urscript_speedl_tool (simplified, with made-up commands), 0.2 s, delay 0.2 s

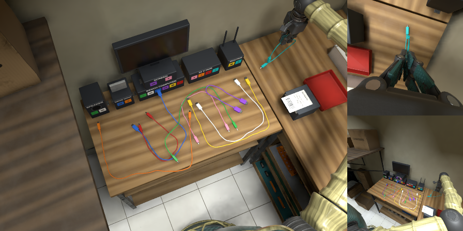R 488 1150 841, 0 100 -1, -34 1 94, 4. Camera 1320, -1 92 38, 100 1 0

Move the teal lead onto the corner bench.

speedl(in_tool([-0.136, -0.031, 0.142, -0.04, 0.00, -0.10]), a=5)
rq_move(255)
